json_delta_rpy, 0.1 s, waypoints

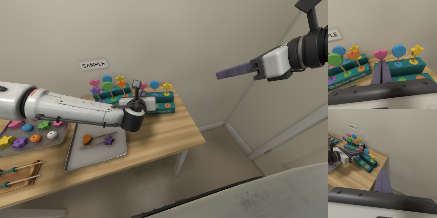R 429 -293 239, 71 28 -65, 37 -93 0, 0. L 589 -27 82, 90 -17 -41, -19 -98 0, 3. Base. Camera 146 -20 444, 65 -17 -74, -25 -97 0

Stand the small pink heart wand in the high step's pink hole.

{"right": {"position": {"x": -0.1, "y": 0.1, "z": -0.3}}, "left": {"position": {"x": 0.1, "y": -0.2, "z": 0.0}, "rotation": {"roll": -0.1, "pitch": -0.5, "yaw": 0.0}, "grip": 0.16}}
